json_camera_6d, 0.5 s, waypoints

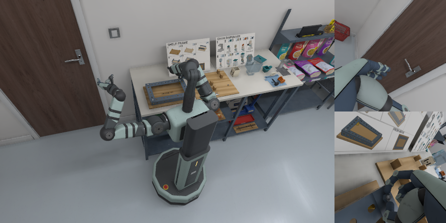R 124 -282 1791, -4 64 76, 80 -44 42, 1, tips 6 29 89, 23 48 91, 5 37 59, -8 34 53. L -408 -221 1328, -9 -74 67, 95 -26 -17, 81, tips 13 10 103, 18 -89 104, 3 -89 105, -11 -90 102. Base. Camera 2081, 4 -64 -77
{"right": {"position": [0.124, -0.282, 1.791], "rotation": [-0.604, -0.626, 0.493, 0.796, -0.439, 0.417], "gripper": 0.001, "thumb": [0.006, 0.029, 0.089], "index": [0.023, 0.048, 0.091], "middle": [0.005, 0.037, 0.059], "ring": [-0.008, 0.034, 0.053]}, "left": {"position": [-0.408, -0.221, 1.328], "rotation": [-0.300, -0.618, -0.727, 0.950, -0.265, -0.167], "gripper": 0.081, "thumb": [0.013, 0.010, 0.103], "index": [0.018, -0.089, 0.104], "middle": [0.003, -0.089, 0.105], "ring": [-0.011, -0.090, 0.102]}, "base": [0.000, 0.000, 0.000]}

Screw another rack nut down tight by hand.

{"right": {"position": [0.124, -0.282, 1.791], "rotation": [-0.604, -0.626, 0.493, 0.796, -0.439, 0.417], "gripper": 0.000, "thumb": [0.014, 0.034, 0.088], "index": [0.019, 0.042, 0.090], "middle": [0.005, 0.037, 0.058], "ring": [-0.008, 0.034, 0.053]}, "left": {"position": [-0.408, -0.221, 1.328], "rotation": [-0.299, -0.618, -0.727, 0.950, -0.264, -0.166], "gripper": 0.081, "thumb": [0.013, 0.010, 0.103], "index": [0.018, -0.089, 0.104], "middle": [0.003, -0.089, 0.105], "ring": [-0.011, -0.090, 0.102]}, "base": [0.000, 0.000, 0.000]}
